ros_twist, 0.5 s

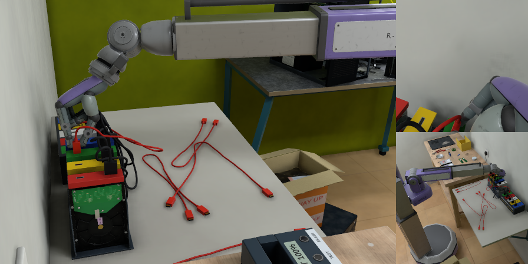R 808 -373 187, 14 35 -93, 92 -40 -1, 0, tips 16 40 121, 16 62 122, 7 32 70, -8 29 64, -17 31 56. Base. Camera 1085 437 604, -52 -74 -43, -82 57 2

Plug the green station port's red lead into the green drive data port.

twist: {linear: {x: 0.001, y: 0.000, z: -0.002}, angular: {x: 0.00, y: 0.00, z: 0.00}}
gripper: {position: 0.000}
thumb: {thumb_x: 0.000, thumb_y: 0.000, thumb_z: 0.000}
index: {index_x: 0.000, index_y: 0.000, index_z: 0.000}
middle: {middle_x: 0.000, middle_y: 0.000, middle_z: 0.000}
ring: {ring_x: 0.000, ring_y: 0.000, ring_z: 0.000}
little: {little_x: 0.000, little_y: 0.000, little_z: 0.000}
cmd_vel: {linear: {x: 0.000, y: 0.000}, angular: {z: 0.000}}
